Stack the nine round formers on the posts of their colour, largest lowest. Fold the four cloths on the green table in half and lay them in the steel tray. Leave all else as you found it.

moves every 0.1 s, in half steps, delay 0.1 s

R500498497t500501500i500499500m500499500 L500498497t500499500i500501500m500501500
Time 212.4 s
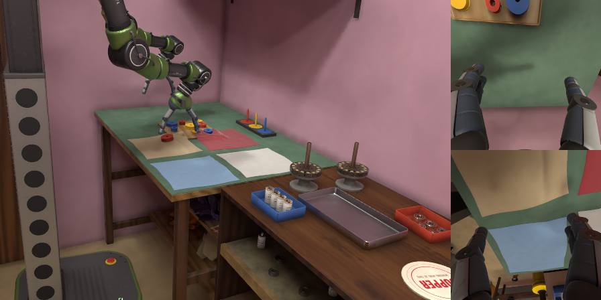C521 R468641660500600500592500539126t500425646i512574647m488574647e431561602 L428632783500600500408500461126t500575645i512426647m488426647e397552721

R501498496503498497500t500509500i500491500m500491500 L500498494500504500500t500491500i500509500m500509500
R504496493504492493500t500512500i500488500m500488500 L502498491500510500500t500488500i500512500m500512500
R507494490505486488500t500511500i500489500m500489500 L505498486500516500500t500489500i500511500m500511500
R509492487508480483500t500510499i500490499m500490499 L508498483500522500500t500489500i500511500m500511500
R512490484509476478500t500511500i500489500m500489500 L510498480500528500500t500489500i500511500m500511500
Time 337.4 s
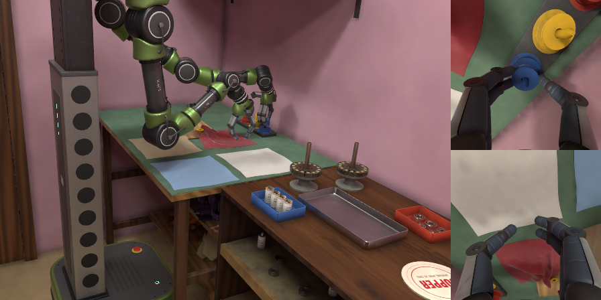C521 R529647673500600500406500467030t500476645i512523646m488523647e455630615 L560653749500600500551500586035t500527645i512475646m488474647e466592717

L497512500
L497512500
L497512500
L497508500
L496506499
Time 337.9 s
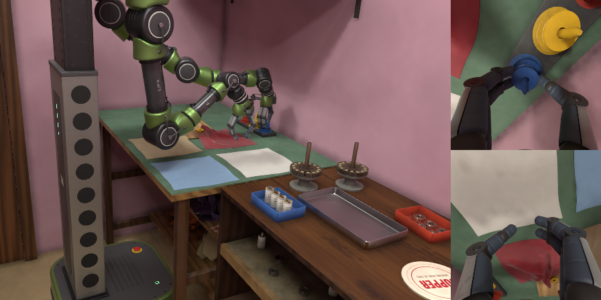C521 R529647673500600500406500467030t500476645i512523646m488523647e455630615 L560656749500600500551500586035t500527645i512475646m488474647e466592717

hold
L497502497
L499500499
hold
hold
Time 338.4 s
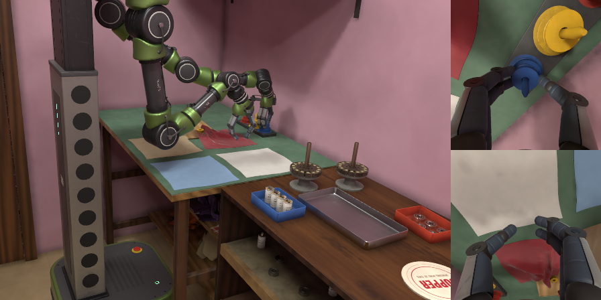C521 R529647673500600500406500467030t500476645i512523646m488523647e455630615 L560656749500600500551500586035t500527645i512475646m488474647e466592717

hold
Lt500494499i500505499m500506499
Lt500501500i500501500m500501500
Lt500501500i500498500m500498500
Lt500502500i500497500m500497500
Lt500503500i500496500m500496500
Lt500505500i500494500m500494500
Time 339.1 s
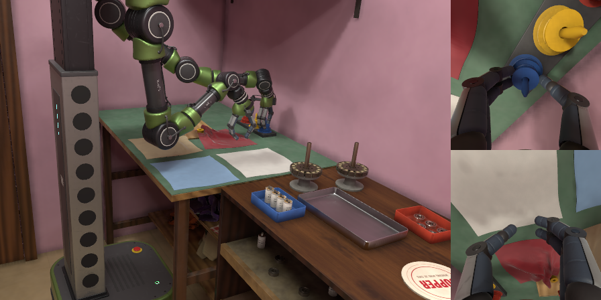C521 R529647673500600500406500467030t500476645i512523646m488523647e455630615 L560657749500600500551500586040t500529645i512473646m488472647e466591717

hold
Lm500497500
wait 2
L497494500
L497488500
L497476500
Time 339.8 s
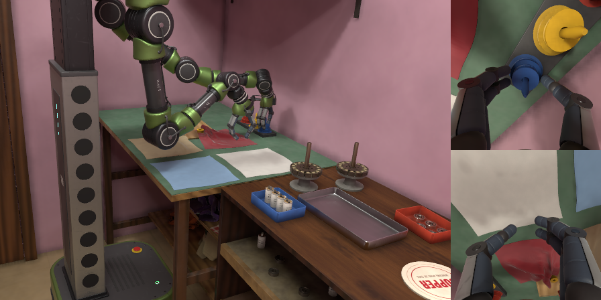C521 R529647673500600500406500467030t500476645i512523646m488523647e455630615 L560657749500600500551500586050t500534645i512468646m488467647e466592717

L496464499
L496452499
L496440499
L497438500
L497440500
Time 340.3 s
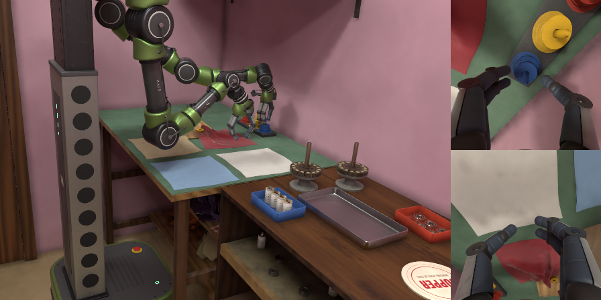C521 R529647673500600500406500467030t500476645i512523646m488523647e455630615 L560649749500600500551500586050t500534645i512467646m488467647e466593717

L493450499
L486458498
L476470497
L466480496
L453490495500498500500
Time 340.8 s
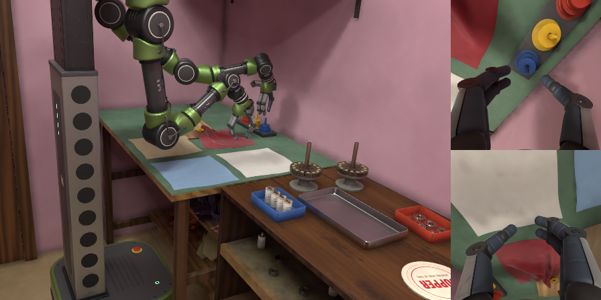C521 R529647673500600500406500467030t500476645i512523646m488523647e455630615 L558639749500600500551500586050t500534645i512467646m488467647e465594717

L442498493
L429502493
L417506490500498500500
L406506488500496500500
L399508487
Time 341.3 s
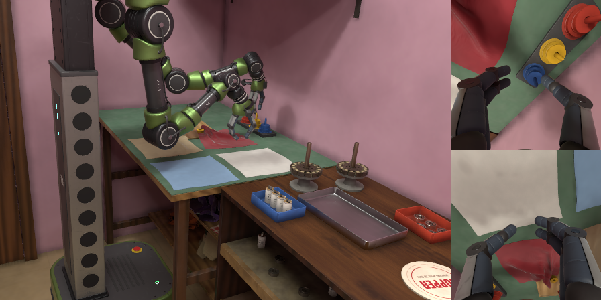C521 R529647673500600500406500467030t500476645i512523646m488523647e455630615 L546638747501600500550500587050t500534645i512467646m488467647e455605715

L396508487500496503500
L395508489
L393508487500496503500
L393508487
L394508486499496501500
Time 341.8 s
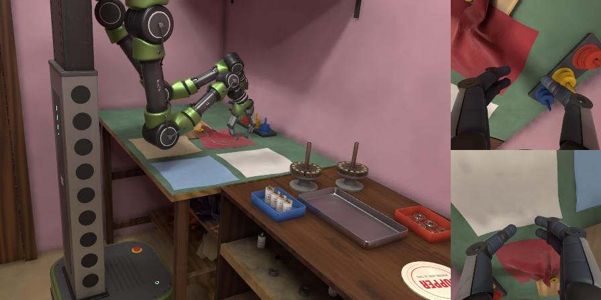C521 R529647673500600500406500467030t500476645i512523646m488523647e455630615 L524640745501600500547499588050t500534645i512467646m488467647e437618712

L394506486
L394508486499496501500
L393508487
L393508487501496501500
L393508487501496501500
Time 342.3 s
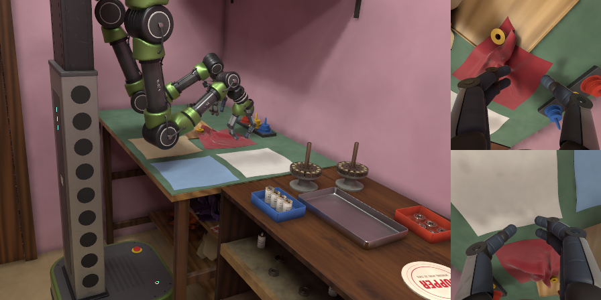C521 R529647673500600500406500467030t500476645i512523646m488523647e455630615 L501642742501600500545500589050t500534645i512467646m488467647e419627709

L394508486
L394508486499496501500
L396508487
L399508487499496501500
L403506488
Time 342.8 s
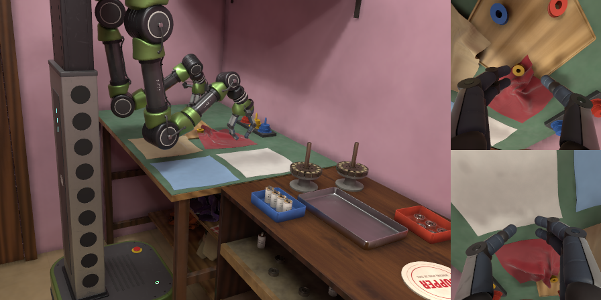C521 R529647673500600500406500467030t500476645i512523646m488523647e455630615 L478644740500600500543500590050t500534645i512467646m488467647e398631704

L412506488
L423506490500498500500
L433508491
L444514493500498500500
L454520494501498501500
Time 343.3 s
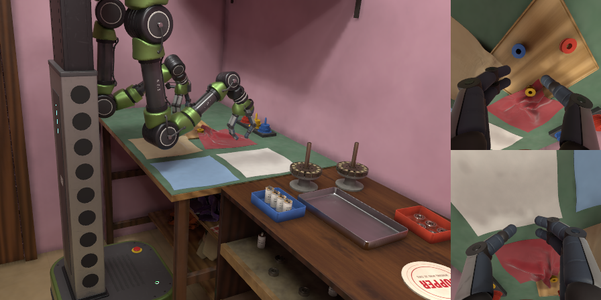C521 R529647673500600500406500467030t500476645i512523646m488523647e455630615 L460645738501600500541500591050t500534645i512467646m488467647e380631699

L467530495
L477536496
L486540498
L491540498
L496534499
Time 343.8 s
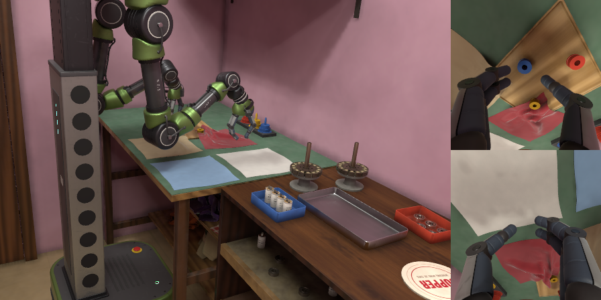C521 R529647673500600500406500467030t500476645i512523646m488523647e455630615 L454651737500600500540500591050t500534645i512467646m488467647e370629695

L499524499
L499514499
hold
hold
hold
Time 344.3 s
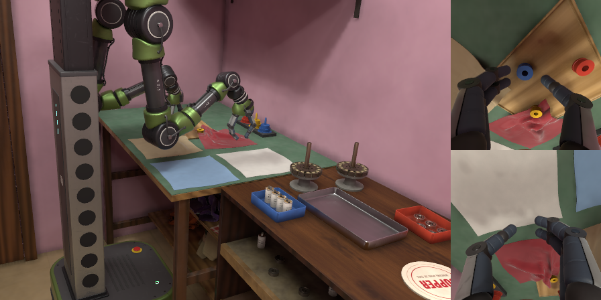C521 R529647673500600500406500467030t500476645i512523646m488523647e455630615 L453657737500600500540500591050t500534645i512467646m488467647e368628695

hold
hold
hold
L501500499
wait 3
L499500499t500496500i500504500m500504500
L499504499t500497500i500502500m500503500
L497508497i500503500m500503500
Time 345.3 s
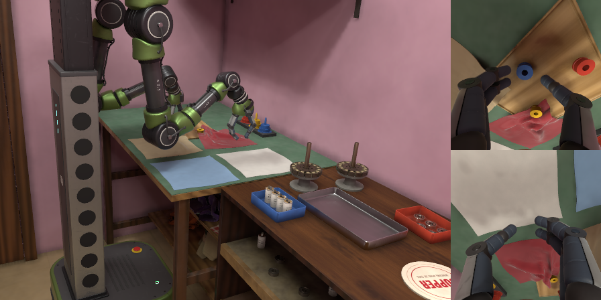C521 R529647673500600500406500467030t500476645i512523646m488523647e455630615 L453657737500600500540500591047t500532645i512469646m488469647e368628695

L497510497t500497500i500503500m500503500
L499510499t500492499i500507499m500507499
L499510499t500498500i500502500m500502500
L499512499t500502500i500499500m500499500
L499512499t500504501
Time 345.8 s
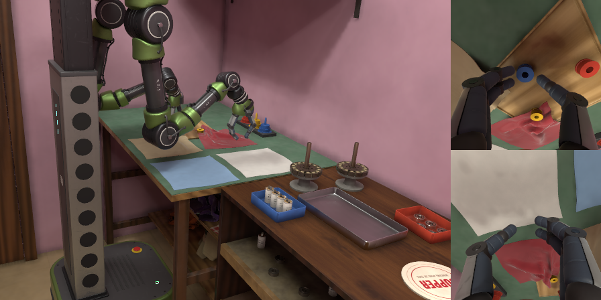C521 R529647673500600500406500467030t500476645i512523646m488523647e455630615 L453659736500600500540500592036t500527645i512474646m488474646e368628695

L499512499
L499510499
L499510499
L499510499
L499508499
